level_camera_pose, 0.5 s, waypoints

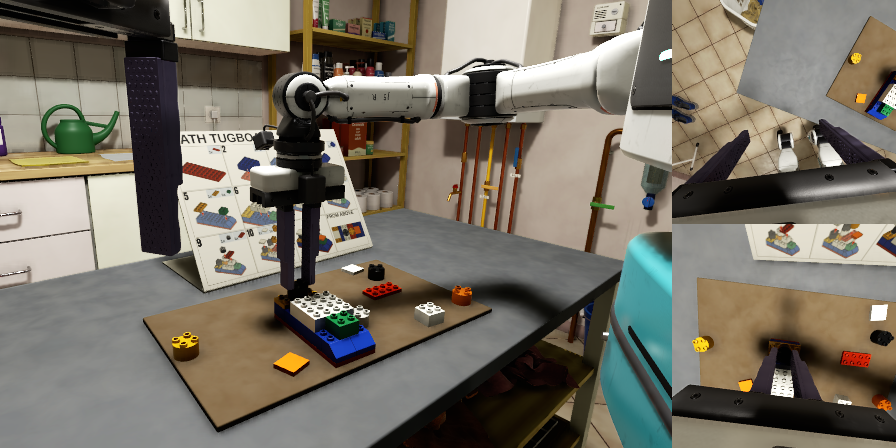R -50 247 603, 0 100 1, 81 0 58, 25. L -134 84 205, 0 100 0, 32 0 95, 128. Base. Camera 318, 1 26 97, 100 -3 0
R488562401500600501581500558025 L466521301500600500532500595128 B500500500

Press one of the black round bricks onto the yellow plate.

R488562400500600500581500558035
